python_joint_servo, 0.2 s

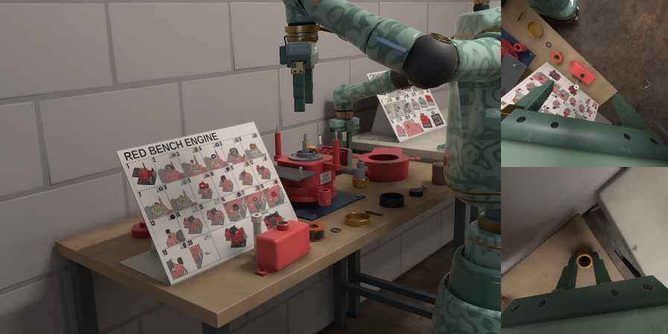R joints 66 54 -62 25 107 -87 46, 469 -652 783, 0 0 -100, -80 -60 0, 28. L joints 99 64 -64 95 161 -157 99, 471 403 1112, 0 0 -100, 0 100 0, 110. Torso joints 300. Base. Camera 303 1546 1263, 24 -94 -24, -97 -23 -5
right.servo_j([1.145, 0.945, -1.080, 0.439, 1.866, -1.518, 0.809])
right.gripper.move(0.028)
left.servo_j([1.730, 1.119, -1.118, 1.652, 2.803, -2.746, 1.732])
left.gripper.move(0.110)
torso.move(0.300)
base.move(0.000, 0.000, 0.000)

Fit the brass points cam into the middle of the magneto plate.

right.servo_j([1.138, 0.972, -1.079, 0.496, 1.871, -1.532, 0.845])
right.gripper.move(0.018)
left.servo_j([1.731, 1.120, -1.118, 1.653, 2.803, -2.745, 1.732])
